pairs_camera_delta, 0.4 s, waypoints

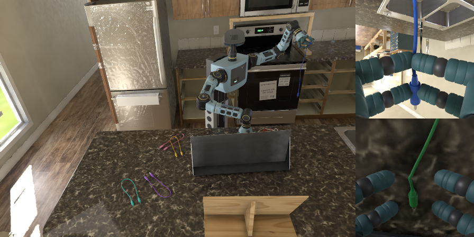R 460 159 1752, 8 82 57, 98 -18 12, 35, tips 19 -26 110, 19 26 110, -19 26 110, -19 -26 110. L 976 -526 1888, 43 85 -31, 88 -32 35, 0, tips 19 4 107, 19 -7 110, -19 -10 107, -19 10 107. Base. Camera 1146, -8 -84 -54

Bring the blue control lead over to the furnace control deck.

R: position x=-5 y=-26 z=-3 rotation rx=+0.1 ry=-0.1 rz=+0.0 thumb thumb_x=+0 thumb_y=-1 thumb_z=+0 index index_x=+0 index_y=+0 index_z=+0 middle middle_x=+0 middle_y=+0 middle_z=+0 ring ring_x=+0 ring_y=+0 ring_z=+0 | L: position x=+0 y=+0 z=+0 thumb thumb_x=+0 thumb_y=-11 thumb_z=-10 index index_x=+0 index_y=+20 index_z=-21 middle middle_x=+0 middle_y=+18 middle_z=-17 ring ring_x=+0 ring_y=-18 ring_z=-15 | base forward=+0 left=+0 turn_left=+0.0
